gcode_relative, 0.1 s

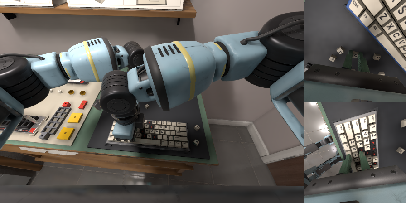R 371 68 50, -1 -1 -100, 99 -10 -1, 25. L 578 61 21, 1 0 -100, 42 -91 0, 17. Base. Head 0 51. Camera 213 0 429, 62 0 -78, 0 -100 0

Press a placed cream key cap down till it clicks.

T1 G91 G1 X-5.3 Y0.5 Z1.5 A0.3 B1.1 C0.0 S25.3
T2 G91 G1 X0.0 Y0.0 Z0.0 A0.0 B0.0 C0.0 S13.3
